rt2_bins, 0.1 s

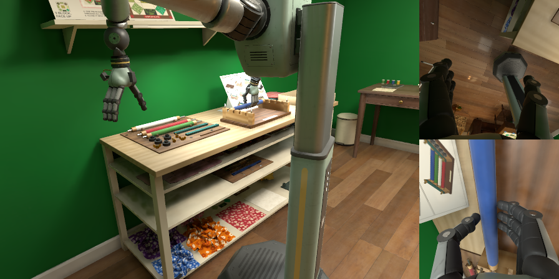R 463 -708 88, 31 -10 -94, -91 25 -33, 30, tips 0 -25 145, 23 23 146, 0 23 147, -23 23 146. L 427 367 294, 0 0 -100, 0 -100 0, 126, tips 0 76 145, 23 -74 147, 0 -74 147, -23 -74 147. Base. Camera -296 980 503, 51 -79 -34, -85 -53 -5

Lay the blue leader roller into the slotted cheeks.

0 126 129 136 128 128 128 186 128 128 128 128 128 128 128 128 128 128 128 128 128 128 128 128 128 128 0 128 128 128 128 128 128 128 128 128 128 128 128 128 128 128
